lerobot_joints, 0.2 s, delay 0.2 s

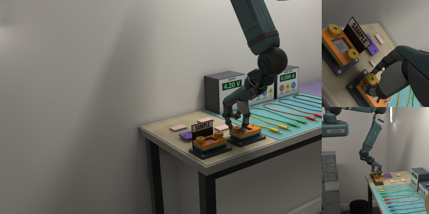R joints -3 85 122 -65 -6, 383 30 52, 1 -7 -100, 99 14 0, 16, tips 15 25 124, 15 69 126, 6 43 74. Torso joints 900. Camera -325 759 430, 80 -52 -29, -56 -82 -8
{"j1.pos": -3.2, "j2.pos": 85.4, "j3.pos": 122.2, "j4.pos": -65.1, "j5.pos": -6.4, "grip.pos": 17, "thumb_x.pos": 15.2, "thumb_y.pos": 24.7, "thumb_z.pos": 124.0, "index_x.pos": 15.3, "index_y.pos": 68.9, "index_z.pos": 125.7, "middle_x.pos": 6.4, "middle_y.pos": 43.1, "middle_z.pos": 74.3, "t1.pos": 900.0}

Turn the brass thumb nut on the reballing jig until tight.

{"j1.pos": -4.8, "j2.pos": 86.0, "j3.pos": 122.3, "j4.pos": -67.3, "j5.pos": -18.6, "grip.pos": 17, "thumb_x.pos": 15.4, "thumb_y.pos": 24.9, "thumb_z.pos": 124.0, "index_x.pos": 15.2, "index_y.pos": 68.6, "index_z.pos": 125.6, "middle_x.pos": 6.3, "middle_y.pos": 43.2, "middle_z.pos": 74.6, "t1.pos": 900.0}
